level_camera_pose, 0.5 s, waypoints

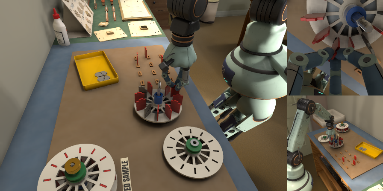R 105 386 492, 0 100 0, -40 0 92, 0, tips 0 -10 146, 6 4 146, -5 4 146. Base. Camera 487, 0 66 75, 100 0 0
R526596373500600500460500592000t500500500i500500500m500500500 B500500500

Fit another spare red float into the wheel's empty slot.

R526597373500600497457503590000t500514493i488488491m514489490
